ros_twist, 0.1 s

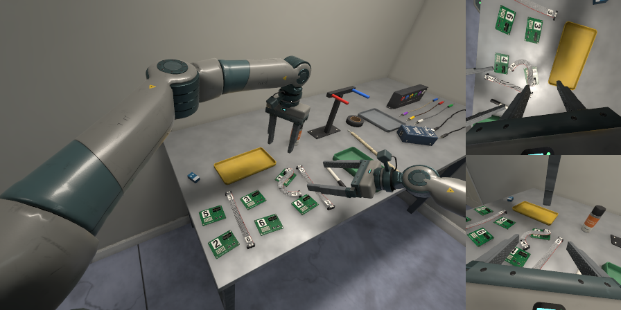R 685 -131 936, 34 80 -50, 92 -39 0, 128. L 744 19 993, 0 0 -100, 39 92 0, 70. Camera 138 21 1459, 72 21 -66, 28 -96 0

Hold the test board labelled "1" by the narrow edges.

finished: true
